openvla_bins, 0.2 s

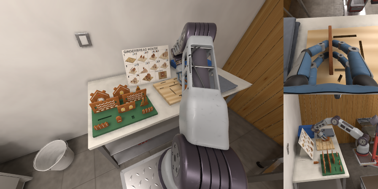R 351 -94 762, 31 95 10, -91 32 -26, 3, tips 18 -10 146, 18 9 147, -18 10 147, -18 -9 146. Base. Camera 531, 0 -72 -69

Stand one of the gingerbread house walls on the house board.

129 128 130 120 126 130 0 128 128 128 128 128 128 128 128 128 128 128 128 128 128 128
